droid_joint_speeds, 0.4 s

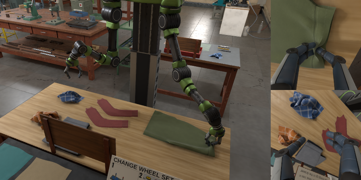R joints 22 -4 134 -17 -92 -160, 406 -384 1068, 0 0 -100, -66 75 0, 56, tips 0 -37 146, 12 36 146, -12 36 147. L joints 48 29 48 -26 -54 -128, 450 665 829, 0 -12 -99, 3 99 -12, 0, tips 0 7 143, 12 -8 145, -12 -9 145. Torso joints 737. Base. Camera 1543 541 1832, -79 -30 -53, -37 93 3

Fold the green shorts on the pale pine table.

[-0.03, 0.00, 0.01, -0.02, -0.01, 0.02, 0.56, 0.000, 0.000, 0.000, 0.000, 0.000, 0.000, 0.000, 0.000, 0.000, 0.01, 0.03, -0.06, 0.00, 0.03, 0.00, 1.00, 0.000, 0.000, 0.000, 0.000, 0.000, 0.000, 0.000, 0.000, 0.000, 0.000, 0.000, 0.133, 0.002]
